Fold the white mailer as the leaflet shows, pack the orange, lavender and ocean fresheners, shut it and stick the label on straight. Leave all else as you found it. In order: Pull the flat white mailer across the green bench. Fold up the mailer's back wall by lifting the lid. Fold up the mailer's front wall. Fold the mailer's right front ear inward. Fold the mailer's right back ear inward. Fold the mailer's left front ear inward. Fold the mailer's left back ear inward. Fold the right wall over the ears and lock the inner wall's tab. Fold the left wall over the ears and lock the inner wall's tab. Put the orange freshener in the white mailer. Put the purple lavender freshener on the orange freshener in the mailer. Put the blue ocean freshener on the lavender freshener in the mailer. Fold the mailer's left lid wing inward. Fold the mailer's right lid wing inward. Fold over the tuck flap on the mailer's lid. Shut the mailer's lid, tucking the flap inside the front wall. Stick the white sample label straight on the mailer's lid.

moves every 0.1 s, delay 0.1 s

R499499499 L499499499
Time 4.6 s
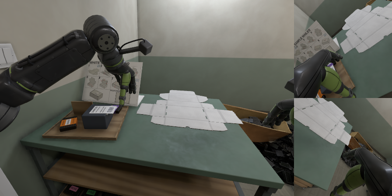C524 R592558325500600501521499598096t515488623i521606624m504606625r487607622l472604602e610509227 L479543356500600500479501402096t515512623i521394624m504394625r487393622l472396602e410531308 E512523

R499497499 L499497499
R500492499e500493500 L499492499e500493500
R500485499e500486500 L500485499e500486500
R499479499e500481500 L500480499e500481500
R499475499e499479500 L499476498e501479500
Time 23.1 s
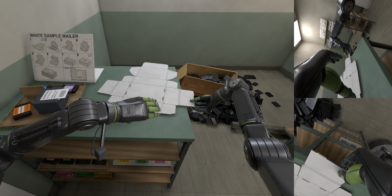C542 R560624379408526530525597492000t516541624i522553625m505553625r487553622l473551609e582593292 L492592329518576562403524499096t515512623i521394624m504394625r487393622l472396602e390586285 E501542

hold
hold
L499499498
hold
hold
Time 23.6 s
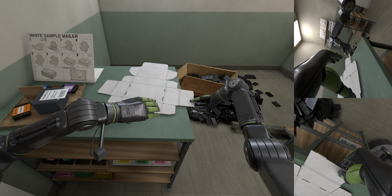C542 R560624379408526530525597492000t516541624i522553625m505553625r487553622l473552610e583593291 L491592329519576562403524499096t515512623i521394624m504394625r487393622l472396602e390586285 E501542

hold
R502499488500500500500 Lt500492501i500507501m500508500r500508500l500506503
R505499476 Lt500489501i500512501m500512500r500512500l500509505
R507499469 Lt500487501i500514501m500512500r500512500
R508499467l502499499 Lt500488500i500511500m500512500r500512500l501506503
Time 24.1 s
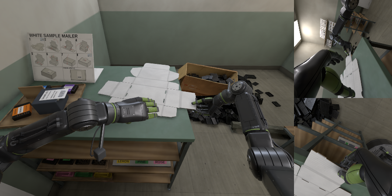C542 R561624373408526530525597493000t516541624i522553625m505553625r487553622l473552610e585598286 L491592329519576562403524499084t515503624i521404626m504403625r488403622l472402606e390586284 E501542

R509499464 Lt500495500i500501500m500502500r500506500l501505502
R509500461 L500499499t500490500i500504500m500503500r500507500l501507502
R509500459 Lt500495500i500504500m500505500l500503501
R509499458 L500498498i500504500m500505500r500504500l500504501
R510499457 Li500503500m500505500
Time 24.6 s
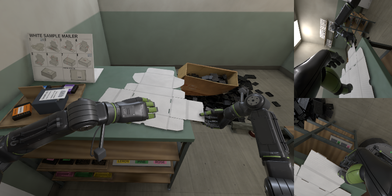C542 R566624352408526530525597493000t516541624i522553625m505553625r487553622l473551609e593608269 L491592329518576562403524499062t515491624i521414626m504412625r488414622l473410609e390586285 E501542

R510500456e523502458 Lt500489500i500505500m500502500
R510500456e524498456 Lt500501500i500502500l500501500
R510499457 Lt500502500
R509499458
R509499460 L500499499
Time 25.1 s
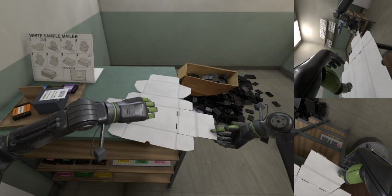C542 R572624329408526530525597493000t516541624i522553625m505553625r487553622l473551609e602611246 L491592329519576562403524499058t515489625i521416626m504415625r488415622l473413609e390586285 E501542

R508499464e512492463
R507499467e512489465
R506499470e505493470
R505499475499500501500 L499499499
R503500486
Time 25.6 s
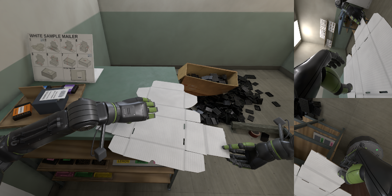C542 R577624310408526530525597493000t516541624i522553625m505553625r487553622l473551609e606608223 L492592329518576562403524499059t515490624i521416626m504415625r488415622l473413609e390586285 E501542

R500500495t502530484r502491496l503499500
R499499499
Rt501523489i498486494m500494497r501494497 Lt500495500i500504500m500505500r500505500l500505500
Rt500508497i499495498m500498499r500498499l501500500
Rt500499500i500501500m500501500r499501500l499502500 Li500505500m500505500r500505500l500504500
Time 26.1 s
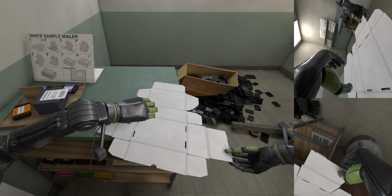C542 R577624308408525530524597492000t516541624i522553625m505553625r487553622l473551609e606608222 L491592329518576562403524499055t515488625i521418626m504418625r488417622l473416609e390586285 E501542

Rt500497500i500503500m500503500r500503500l499505500 Lt500498500i500502500m500501500r500503500l500502500
Rt500496500i500505500m500505500r500504500l500504500 Lt500489498i500506499m500503499
Rt500486500i501516500m500516501r500513499l501515500 Lt500497500i500502500m500501500
Ri499513500m500513500r501510499 Lt500491499i500506500m500504500
Rt499490500r501508499l500510500 Lt500505500i500498500m500501500
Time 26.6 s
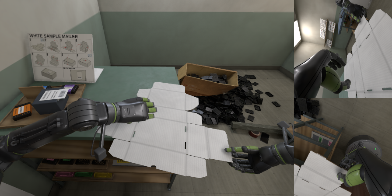C542 R577624308408526530524597492018t516531624i523564625m505564626r487562622l472562610e606608222 L491592329518576562403524499042t515480624i521424625m504422625r488421622l473419609e390586285 E501542

Rt499497500i499502500r500505500l500506500 Lt500504500
Rl500504500 Lm500499500
R503499499t500495500i500505500m499505500r500507500l500508500 Lt500495500i500507500m500506500r500506500l500505500
R520499498 Lt500489500i500511500m500511500r500512500l500511500
R535499500500501500500 Lt500489500i500512500m500512500r500512500l500511500
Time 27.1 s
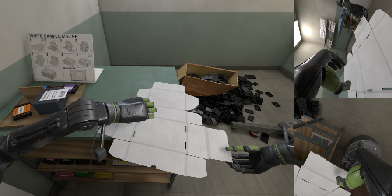C542 R579624308408526530524597492033t515523624i521571625m504571625r487572622l472573610e607608222 L492592329518576562403524499039t515480624i521426625m504426625r488425622l473422609e390586285 E501542

R533498517500502500500 Lt500491500i500512500m500512500r500512500l500511500
R522498537500502500500 Lt500491500i500505500m500505500r500505500l500511500
R514499547500502499500 Li500505500m500505500r500505500l500505500
R511499549500503499500 Lt500498500i500503500m500504500r500504500l500504500
R508499548 Lt500498500
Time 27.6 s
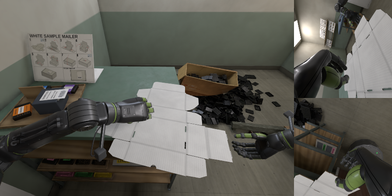C542 R593624324409526533524597491039t515520624i521574625m504574625r488574621l472576610e611603235 L491592329518576562403524499012t515466624i521439625m504439625r488438622l472437609e390586285 E501542

R504498548500502499500 Lt500495499i500503499m500501499
R497498548500503499500 Lt500498500i500501500m500501500
R489498548 Lt500496499i500503499m500502500
R481499546501502499500 Lt500503501i500499501m500499501
R478499545501503499500 Lt500501501i500499500m500499500
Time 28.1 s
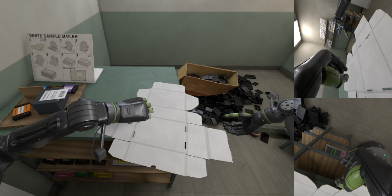C542 R592624351410526535524597490039t515520624i521574625m504574625r488574621l472576610e608599261 L491592329518576562403524499005t515463623i521443625m504443625r488441622l472439609e390586285 E501542

R477499544500503500500 Lm500499500
R477499545500503500500
R478499544
R480498541500502499500
R487498525
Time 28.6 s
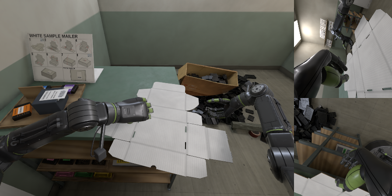C542 R581625375411525539523597489039t515520624i521574625m504574625r488574621l472576610e595592283 L491592329518576562403524499008t515464625i521442625m504442625r488441622l472439609e390586285 E501542

hold
hold
R500498498
hold
Le506515497
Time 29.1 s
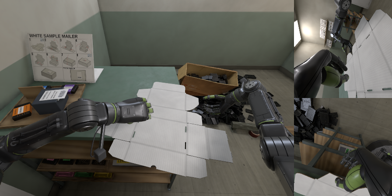C542 R579625380412526540524597489039t515520624i521574625m504574625r488574621l472576610e591588290 L491592329518576562403524499008t515464625i521442625m504442625r488441622l472439609e390586285 E501542

L500499499e515529494
Le520533493
Le523533492
Le526533491
Le530532490
